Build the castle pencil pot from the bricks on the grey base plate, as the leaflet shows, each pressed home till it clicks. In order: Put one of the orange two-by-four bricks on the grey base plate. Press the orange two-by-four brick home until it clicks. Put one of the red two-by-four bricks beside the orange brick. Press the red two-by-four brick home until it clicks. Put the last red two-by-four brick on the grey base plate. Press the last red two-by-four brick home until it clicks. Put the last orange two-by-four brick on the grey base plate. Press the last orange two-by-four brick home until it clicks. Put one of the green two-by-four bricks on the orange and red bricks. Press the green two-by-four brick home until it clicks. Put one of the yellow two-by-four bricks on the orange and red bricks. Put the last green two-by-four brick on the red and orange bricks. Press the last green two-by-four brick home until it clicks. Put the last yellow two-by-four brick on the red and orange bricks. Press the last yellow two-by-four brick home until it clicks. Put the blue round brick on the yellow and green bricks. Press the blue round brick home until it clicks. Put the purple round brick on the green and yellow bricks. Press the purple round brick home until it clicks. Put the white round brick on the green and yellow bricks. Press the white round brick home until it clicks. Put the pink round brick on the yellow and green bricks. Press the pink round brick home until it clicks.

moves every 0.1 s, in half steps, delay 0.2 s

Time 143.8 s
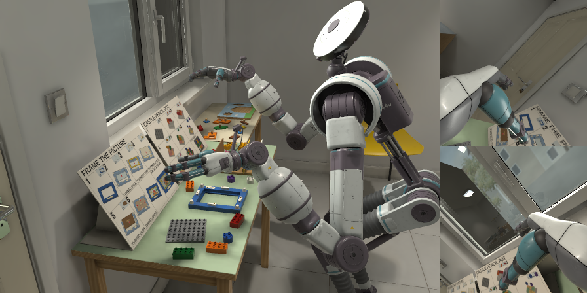C522 R477607725448521417415480549119t521486652i530630654m506630655e600689735 L462627524402514514516517597119t521513652i530370654m506370654e595706515

hold
R500496500 L500498500e497504512
R500490500e504488506 L500490500e488514541
R500480500e509476512 L500480500e482516567
R502470502e511466511 L502470500e478508573
R502460500e509458510 L502462500e480496571
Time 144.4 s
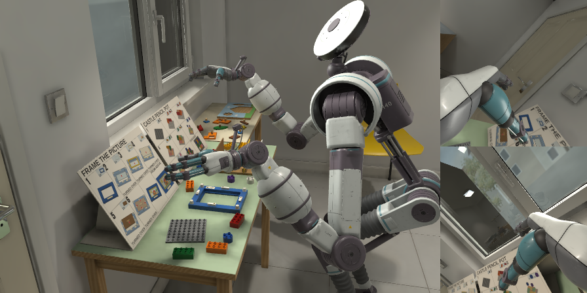C522 R477605725448521417415480549119t521486652i530630654m506630655e601686736 L462625524402514514516517597119t521513652i530370654m506370654e593708522

R502454498e509450510 L502456498e476486569
R500446498e505446510 L500448498e470478566
R500444502e503444510 L500444500500500502500e467474558
R500448502500500502500e502448508 L500450500e475472549
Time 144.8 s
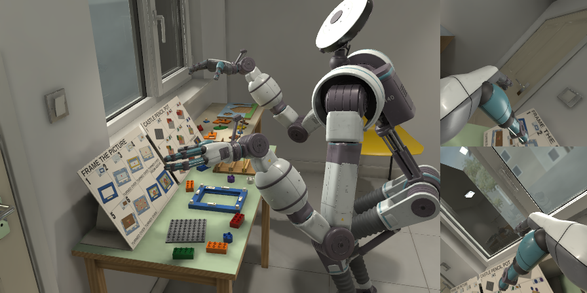C522 R478595725448521417415480549119t521486652i530630654m506630655e602676738 L462615524402514514516517597119t521513652i530370654m506370654e588706536

R500456500e506454506 L500456500e482470541
R500458498e504454504 L500458500e484468537
R500458500e504454504 L500458500e486466535
R500456500e504452504 L500458500e484464535
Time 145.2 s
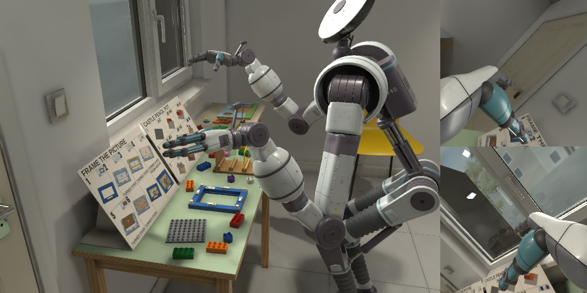C522 R478585725448521417415480548119t521486652i530630654m506630655e603666740 L462605524402513514516517597119t521513652i530370654m506370654e583699545

R500456500e504454502 L500458500e486464533
R500458500e504454502 L500458500e488462533
R500456500e504452502 L500456500e486460533
R502452500e504450502 L500454500e488458533
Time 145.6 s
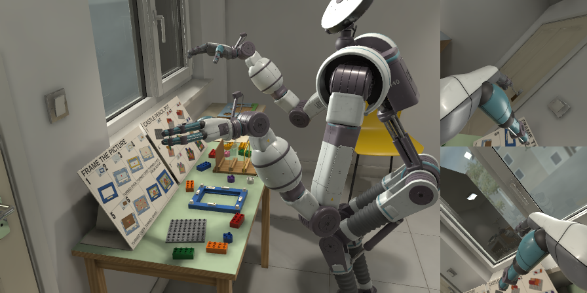C522 R477576725448521417415480548119t521486652i530630654m506630655e604656740 L462597524402513514516517597119t521513652i530370654m506370654e581692552

R502450500e504448502 L500452500e488456533
R500456500502500500500e506450500 L500456500e492456534
R500454500e506448500 L502454500e490454537
R500454500e508448500 L502456500502500502500e494454534
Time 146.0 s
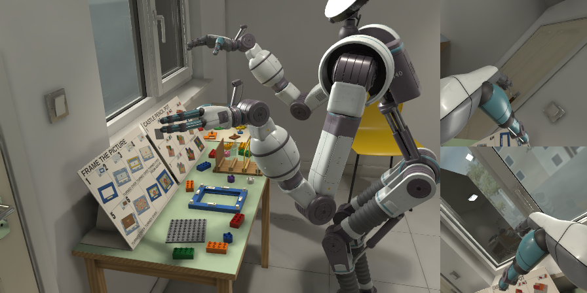C522 R478566725448521417415479548119t521486652i530630654m506630655e605646741 L462587524402513514516517597119t521513652i530370654m506370654e578683559

R502450500e508446500 L500454500e492452534
R502454500500500500500e510448499 L500454498e494450534
R500452500e510446497 L500452498e494448536
R500456500e512446495 L502458500e498448538
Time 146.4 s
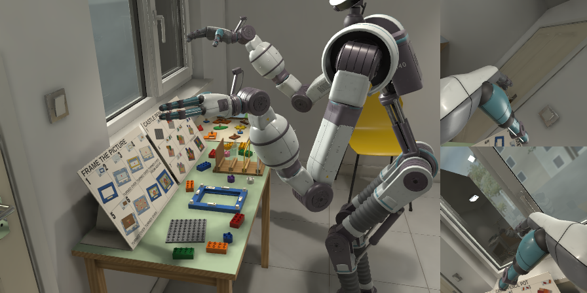C522 R478556725448521417415479548119t521486652i530630654m506630655e606635740 L462577524402512514516516597119t521513652i530370654m506370654e577673566

R502454500e512444495 L502456500e496446540
R502454500e514444495 L500454500e496444542
R500456500e514442493 L500456500e500442542
R500460500e516442491 L500460500e502440546
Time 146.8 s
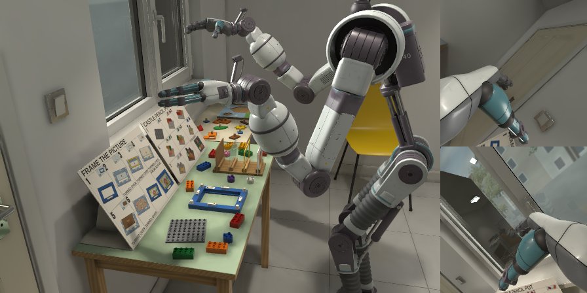C522 R478546724448521417415479548119t521486652i530630654m506630655e608623739 L462568524402512514516516597119t521513652i530370654m506370654e576662574

R500462500e518442491 L500462500e503438550
R498468500e519444487 L500466500e507438552
R498480502e521450483 L500476500e515440549
R498492502e517464487 L498486500498498498500e510454546
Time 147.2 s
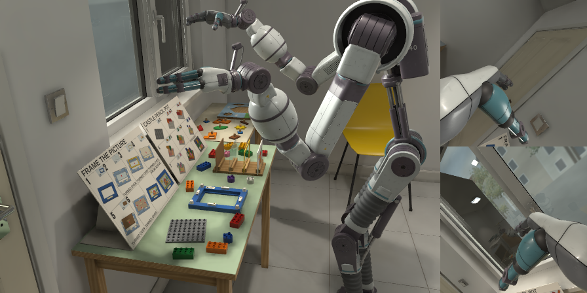C522 R478538724448521417415479548119t521486652i530630654m506630655e611611737 L462559524402512514516516597119t521513652i530370654m506370654e577649583

R496504502500502498500e512482493 L498496500e502472536
R494516500498500496500 L498508502500500496500e497490522
R496504500 L498502502e493498510
hold
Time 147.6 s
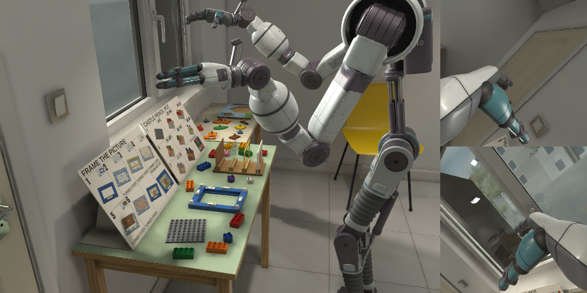C522 R477540725448521417415481549119t521486652i530630654m506630655e614607735 L462559524402514514516517597119t521513652i530370654m506370654e579643591

hold
hold
Lm500501500
Li498500500m500515501
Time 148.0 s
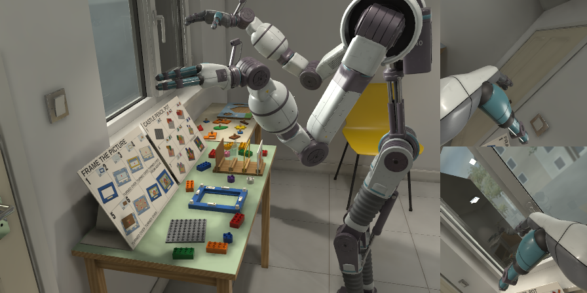C522 R477539725448521417415481548119t521486652i530630654m506630655e614607735 L462559524402514514516517597119t521513652i530370654m506370654e578643591

Li495500500m500553484
Li493500499m502570455
Li494500499m503556446
Lm502524459
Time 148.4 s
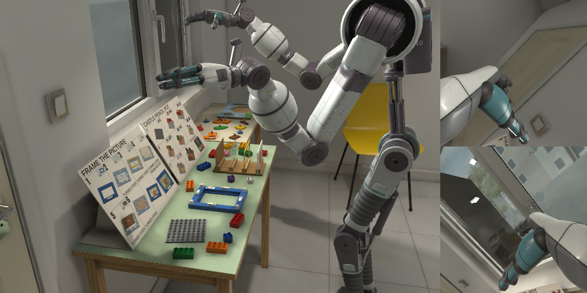C522 R477539725448521417415481548119t521486652i530630654m506630655e614607735 L462559525402514514516517597097t521514652i525371653m506421639e578643591

Lm501506482
Lm500502492
Lm500500494
hold
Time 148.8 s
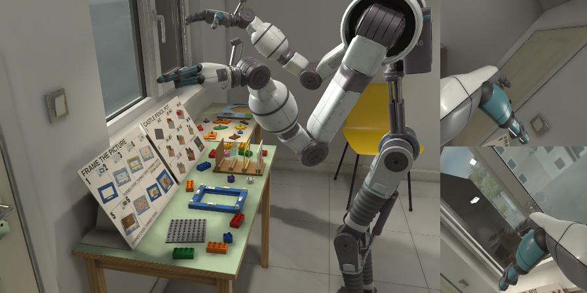C522 R477539725448521417415481548119t521486652i530630654m506630655e614607735 L462559524402514514516517597085t521514652i522371653m508446597e578643591

hold
L500522496492504494500t500498501i499509502e533524438
L500550492483510487500t500495501i499512502e569542374
L509580483475518477500t500492501e601546336
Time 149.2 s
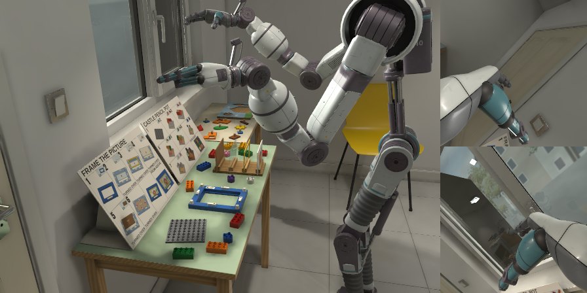C522 R477539725448521417415480548119t521486652i530630654m506630655e614607735 L462560525402516514517518597084t521514652i522372653m508445593e580644587

L521590477466524472500t500489501i500507500e615532330
L527600479462526468500t500488501i500504500e625516327
L527604481460528468500t500497501i501506501m500500499e625498331
L525604483460530468500t500506498i500501500m501500500e617480335
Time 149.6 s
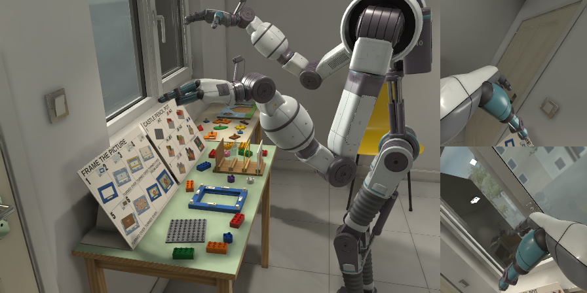C522 R477538724448521417415480548119t521486652i530630654m506630655e614607735 L465579521410537521535535587065t522501655i521385654m508445593e601651554

L525604481460530466500t500504499e608464342
L525606481460528466500t500500499m500500501e596450351
L523604483460528468500t500497500
L523606483460528468500t500496500
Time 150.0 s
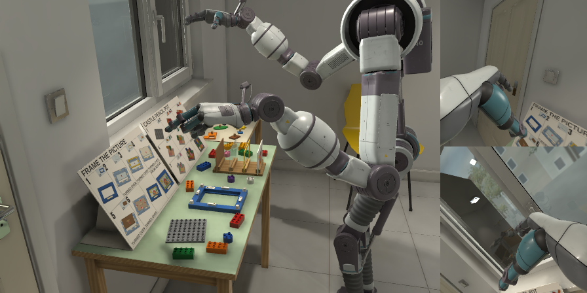C522 R477538725448521417415480548119t521486652i530630654m506630655e614607735 L471602517425562523559547566068t522504653i521386655m509445593e622645523

L523606483460528466500t500496500
L523606485460528466500t500498500i500501500
R500500500 L523606487460528466500t500491501i501510501m500500497
L523608485460528466500t499499500i500499500m500501500e513420401
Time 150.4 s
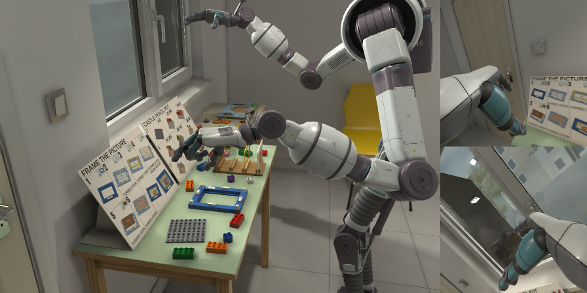C522 R477538725448521417415480548119t521486652i530630654m506630655e614607735 L476624514445582514580547538063t522500654i521386654m508445593e634632499

L521606485462528466500i500498500e501420406
L521608487462528466500m500500501e488426419
L521608489460526468500i500498500e478436433
L523608489460526468500e467442444
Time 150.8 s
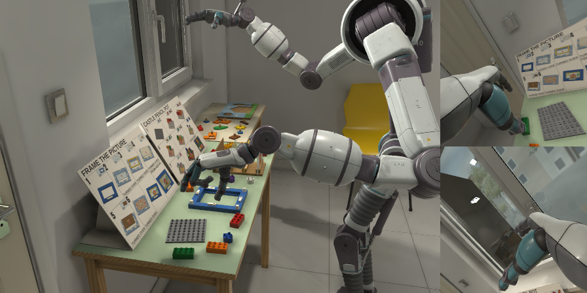C522 R477539725448521417415481548119t521486652i530630654m506630655e614607735 L482648510466594497594534509061t521498654i521387655m508446593e634617481

L523608487462526468500
L519598489466524470500
L518586491471520474500
L510560495481512483500
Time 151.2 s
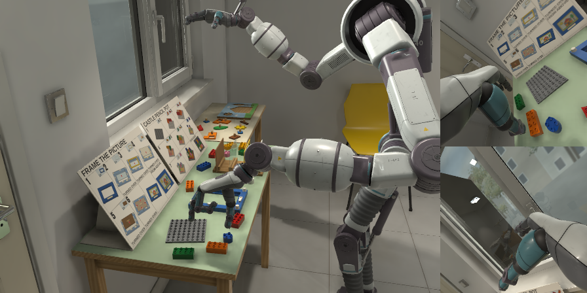C522 R477538725448521417415480548119t521486652i530630654m506630655e614607735 L487670506484595474598512485062t521498654i521386655m508446593e626607471

L502536500
L500516500
L502506502
hold
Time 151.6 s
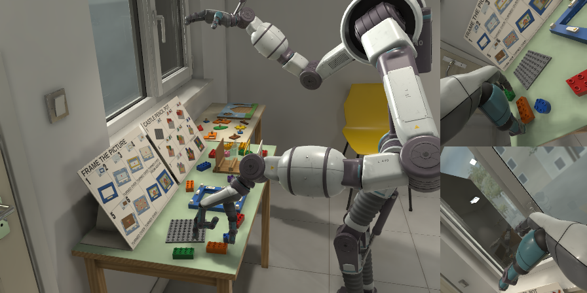C522 R477539725448521417415480548119t521486652i530630654m506630655e614607735 L488679505489594467598504479062t521498654i521386655m508446593e622606471

hold
hold
L504506502
L506514502
L508522502
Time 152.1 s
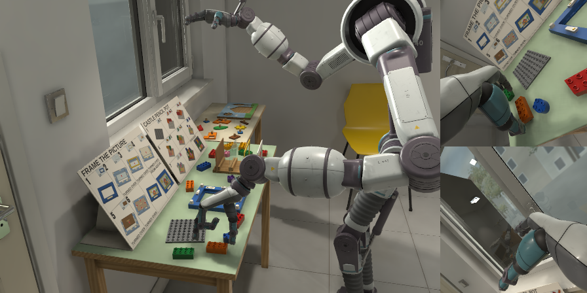C522 R477539725448521417415480548119t521486652i530630654m506630655e614607735 L489679505489594467598504479062t521498654i521386655m508446593e622606471

L504522502
L502524500
L500522500
L500516500
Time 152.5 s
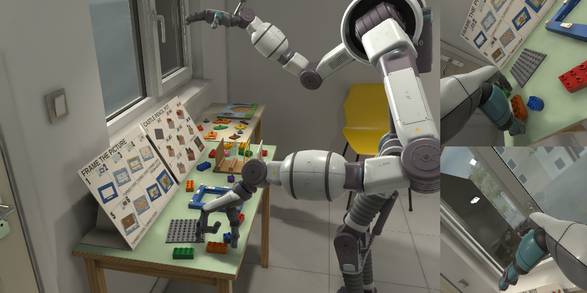C522 R477539725448521417415480548119t521486652i530630654m506630655e614607735 L490685506489594467598504479062t521498654i521386655m508446593e623608473

L500510500
L500508500
L500506500t501500500
hold
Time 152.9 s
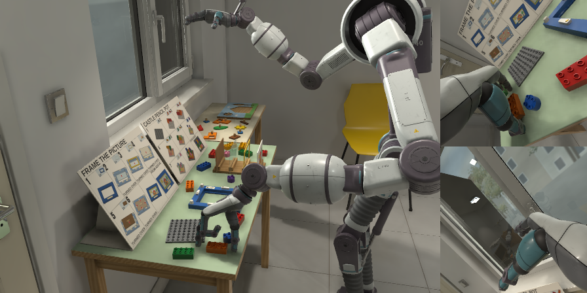C522 R477538725448521417415480548119t521486652i530630654m506630655e614607735 L490686506489594467598504479063t520499653i521386655m508446593e623610474

hold
hold
L502502494t502499500i500501500
L504498492t502496500i500504500
L504492492t501493500i500508500
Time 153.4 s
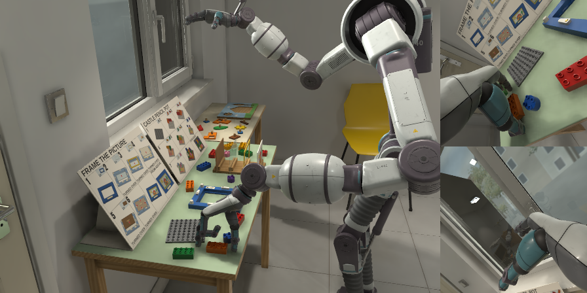C522 R477539725448521417415480548119t521486652i530630654m506630655e614607735 L490686506490594467598503479063t520499653i521386655m508446593e623609473

L502490496t500490500i500510500
L500496500t500489500i500511500
L500506500t500489500i500511500
L500508500t500490500i500510500
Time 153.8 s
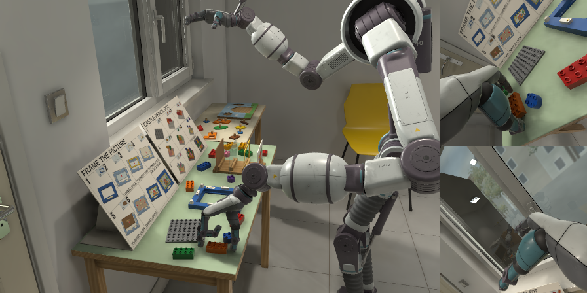C522 R477538725448521417415480548119t521486652i530630654m506630655e614607735 L490685505489594467598504479050t522491653i521395655m508446593e624608473

Lt500493500i500505500
Lt500498500i500504500
Lt501488499i502514498m500500497
Lt502477496i503525495m500501496
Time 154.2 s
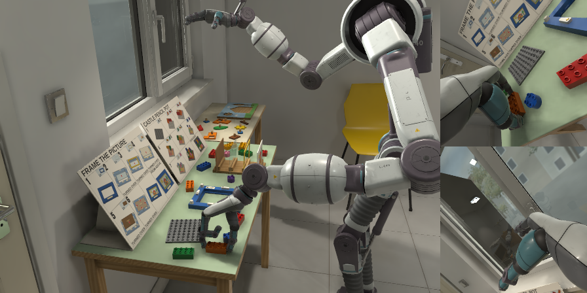C522 R477538725448521417415480548119t521486652i530630654m506630655e614607735 L490686505489594467598504479039t521483654i521402655m508446593e624609473

Lt502474496i504527495
Lt502473495i503527495m500500496
Lt502476496i503524496m500500496
Lt502478497i503522497m500500496
Lt502481497i503520497m500500496
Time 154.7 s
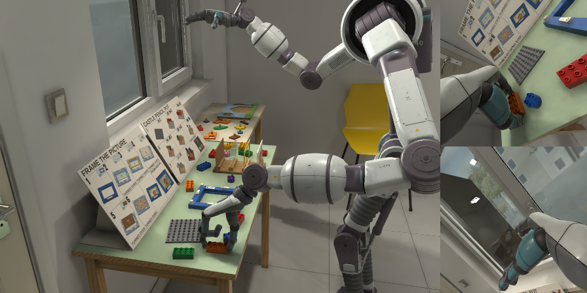C522 R477539725448521417415480548119t521486652i530630654m506630655e614607735 L490686505489594467598504479036t521482653i521405654m508446587e624609473

Lt502482498i503518497m500500496
L500498500t502484498i502517497m501500496
L500482500t501485498i501516498m501500497
L496464502i501515498m500499497
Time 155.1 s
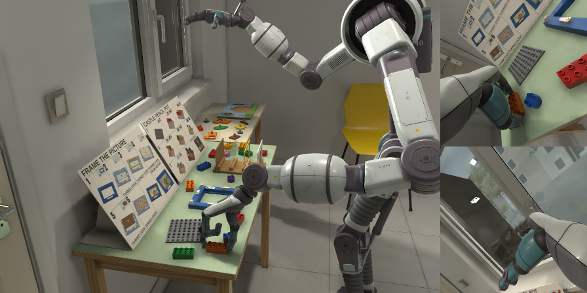C522 R477538725448521417415480548119t521486652i530630654m506630655e614607735 L490686505489594467598504479037t521482653i522405655m508446582e624609473

L481446511500498500500t501485498e475484487
L461442524500494500500i502514498m500498498e456496496
L434456540500490500500e431520516
L417482551500488500500e408538535
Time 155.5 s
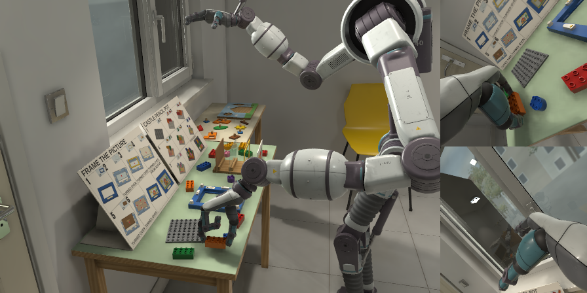C522 R478538725448521417415480548119t521486652i530630654m506630655e614607735 L488678506489594467598504480038t522483653i521405655m509445579e620607471

L407498555498486500500
L407502553498486500500
L418512548500488500500
L436524538500490500500
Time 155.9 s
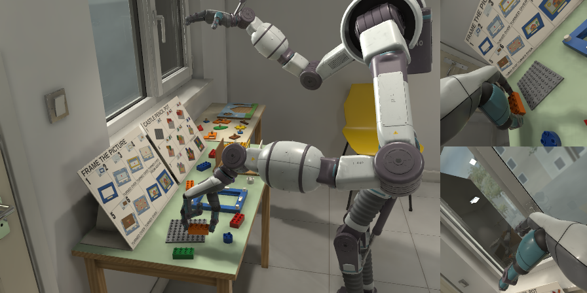C522 R477539725448521417415481548119t521486652i530630654m506630655e614607735 L471674517493594466599504489038t522483653i521404655m509444578e601615481

L465528522
L488524509
L502518500
hold
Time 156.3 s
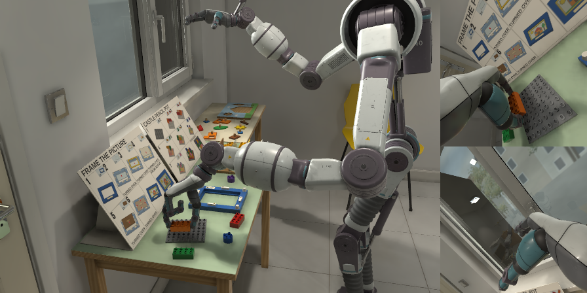C522 R477539725448521417415481548119t521486652i530630654m506630655e614607735 L460679524495594465600503495038t522483653i521404655m509444578e592621489

L502502498500500502500
L500502500
hold
hold
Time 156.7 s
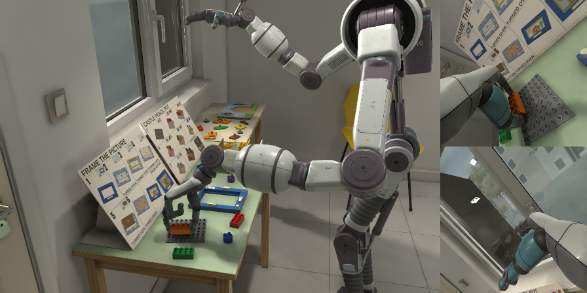C522 R477538725448521417415480548119t521486652i530630654m506630655e614607735 L460680524494594465600504494038t522483653i521404655m509444578e593621490

L498506500
L498514500
L498516500
L500514500
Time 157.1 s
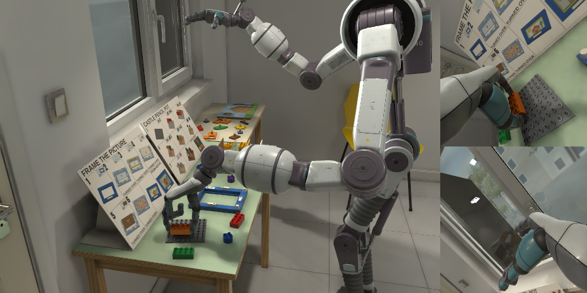C522 R477538725448521417415480548119t521486652i530630654m506630655e614607735 L460681524494594465600504494038t522483653i521404655m509444578e592622490

L500510500
L500508500
L500508498t500484499i502516498
hold
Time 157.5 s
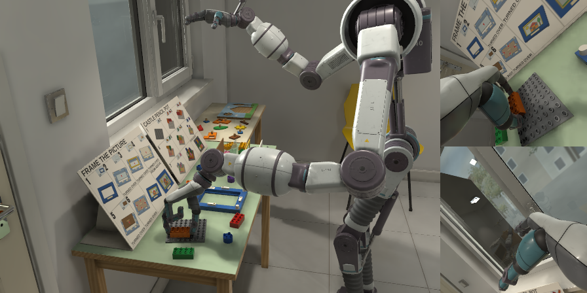C522 R477538725448521417415480548119t521486652i530630654m506630655e614607735 L460684524494594465600504494038t522483653i521404655m509444578e592622491

hold
L502508500
L500510500
L500512498
Lt502485498
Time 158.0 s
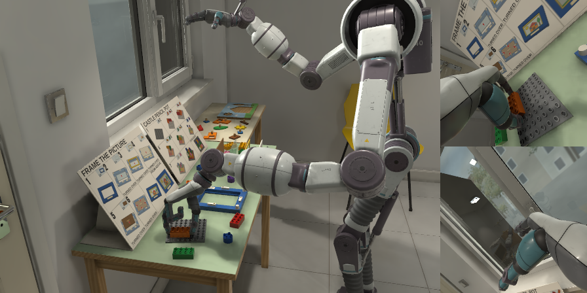C522 R477539725448521417415480548119t521486652i530630654m506630655e614607735 L460684524494594465600504495038t520483653i521404655m509444578e592623491

hold
hold
L500502498
L500496498
L500494498t503484499
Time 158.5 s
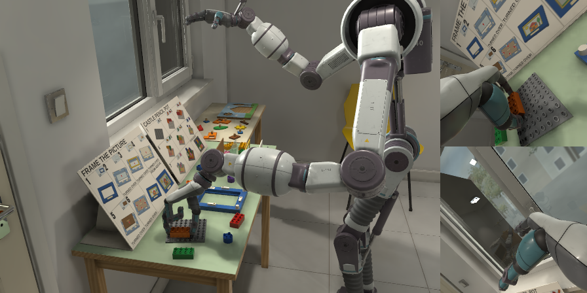C522 R477539725448521417415481548119t521486652i530630654m506630655e614607735 L460684524494594465600504494038t520483653i521404655m509444578e592623491

hold
L500496500
hold
hold
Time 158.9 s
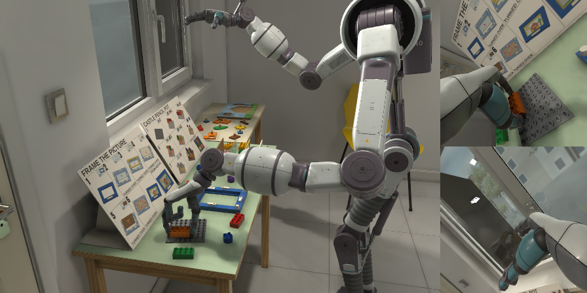C522 R477538725448521417415480548119t521486652i530630654m506630655e614607735 L460683524494594465600504494038t522483653i521405655m509444578e592622491

Lt501485498i502515498
hold
L502500500
L502498502
L502500502
L502504502
L502508500
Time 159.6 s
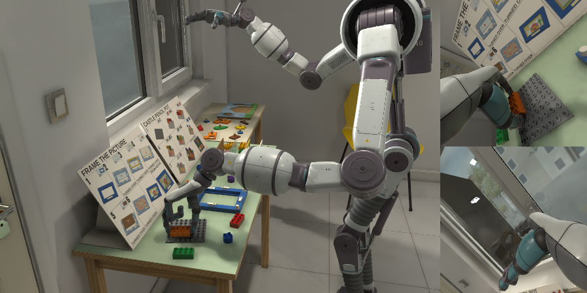C522 R477538725448521417415480548119t521486652i530630654m506630655e614607735 L460682524494594465600504494038t522483653i521404655m509444578e593622491

L500510500
L500508500
L500508500
hold
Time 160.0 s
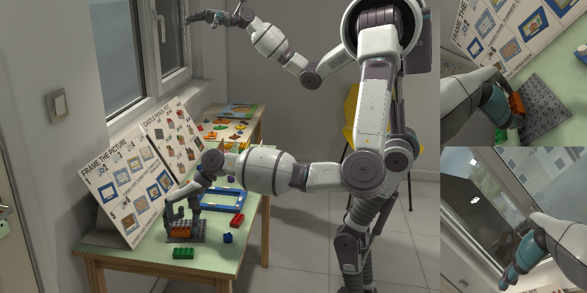C522 R477538725448521417415480548119t521486652i530630654m506630655e614607735 L460684524494594465600504494038t522483653i521405655m509444578e593623491

hold
hold
hold
L500504500t501488499i502512499
L500502500t500496500i500504500
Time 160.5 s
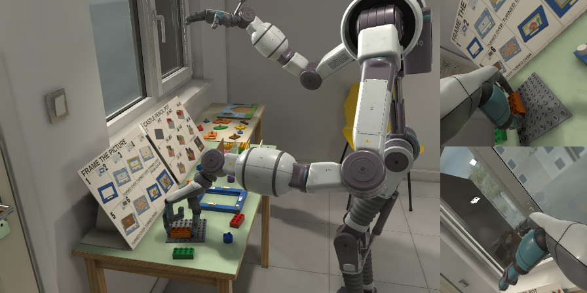C522 R477539725448521417415480548119t521486652i530630654m506630655e614607735 L460684524494594465600504495039t521483653i521404655m509444578e593623491

L500500500t500501500i500499500
L500498500
L500488500t500501500
L500474500t500501500i500499500
L502462500t500503500i500497500
L510462499500500496500t500507500i500492500m500501504e497480480
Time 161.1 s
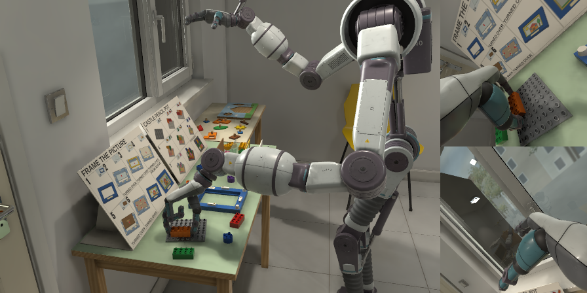C522 R477538725448521417415480548119t521486652i530630654m506630655e614607735 L460681524494594465600504494042t522485653i521402655m509444578e593622490

L532474500499496488500t500506500i500492500m500501507
L552488501499494482500t500503500i500495500m500500507
L554504503501494482500m499500507
L538508502501494488500t500499500m499500507
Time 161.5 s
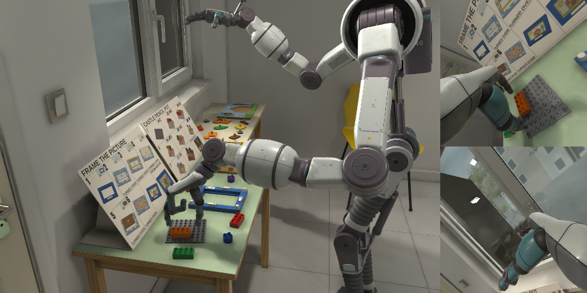C522 R477538725448521417415480548119t521486652i530630654m506630655e614607735 L467676524501594465600498496051t521491653i521394655m509445584e593619487

L520514501500496492500m500501506
L508518502m500501504
L500526500
L500532498m500500501
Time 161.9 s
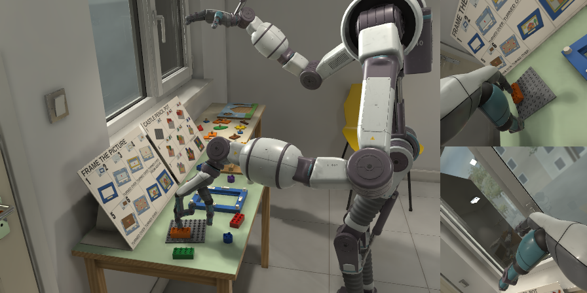C522 R477538725448521417415480548119t521486652i530630654m506630655e614607735 L472678524507593465600492499050t521490653i521394655m509446592e595619487

L502538498m500500501
L504542498i501498500
L504542496i502497500
L504536496i502496501
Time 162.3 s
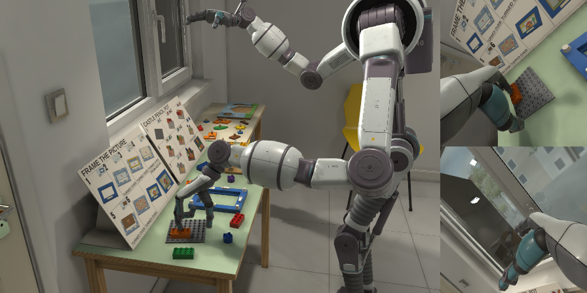C522 R478538725448521417415480548119t521486652i530630654m506630655e614607735 L472680524504593464600496499048t521490653i520397654m509446593e596621488

L502514496i502496501
L502490498i502495501
L498474496i503496501
L496462498
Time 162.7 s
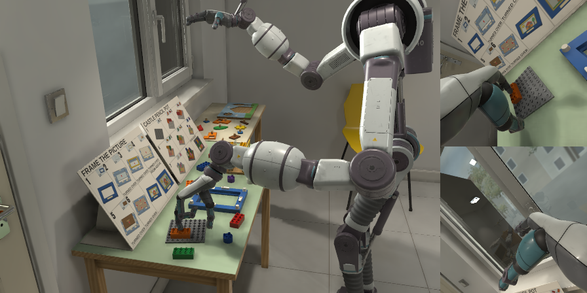C522 R477539725448521417415481548119t521486652i530630654m506630655e614607735 L473679524504593465600495499050t521490653i521394655m509446593e597621487

L500470502i500501500
L504488502i499503500
hold
hold
